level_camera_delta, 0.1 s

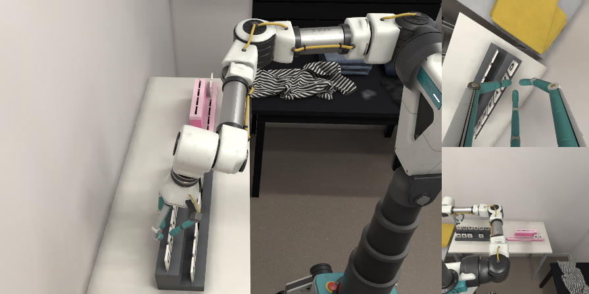R -136 846 600, -28 96 2, -96 -29 4, 20, tips 0 -16 200, 15 8 200, -14 8 200. Base. Camera 1031, 0 69 72, 100 0 0

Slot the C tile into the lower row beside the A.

R497539477500500501499t500500500i500500500m499500500 B500500500
